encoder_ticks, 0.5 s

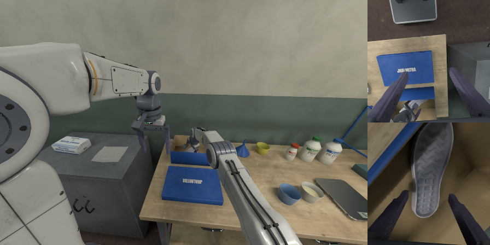R joints -16 75 40 4 41 65, 956 22 930, 38 16 -91, 69 60 40, 77. L joints -7 -2 105 0 77 7, 592 145 1242, 0 0 -100, 0 100 0, 80. Torso joints 788. Camera 251 8 1556, 87 8 -49, 9 -100 0
1864,2900,2499,2091,2517,2783,77,1964,2023,3248,2048,2922,2132,80,788

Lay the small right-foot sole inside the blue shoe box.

1871,2766,2504,2089,2649,2775,77,1964,2023,3248,2048,2922,2132,80,788
